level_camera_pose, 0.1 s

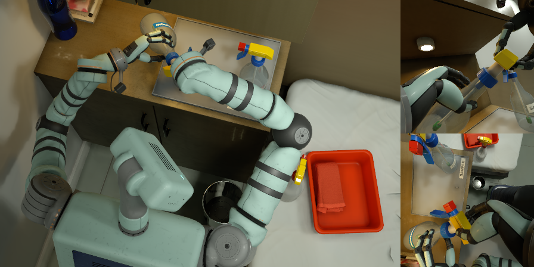R -51 1110 566, -46 52 72, 34 85 -39, 17, tips 16 27 104, 19 58 105, 4 56 103. L -83 1158 643, 83 54 11, -37 69 -62, 29, tips 8 -21 104, 20 -60 105, 2 -65 105. Base. Camera 2150, 0 94 34, 100 0 0
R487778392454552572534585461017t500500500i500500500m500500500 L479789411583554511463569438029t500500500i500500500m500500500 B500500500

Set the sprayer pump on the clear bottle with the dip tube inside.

R487777392457554572535584458002t501529486i499484495m501487495 L479789411583554511463569438015t503473490i499513497m501514496
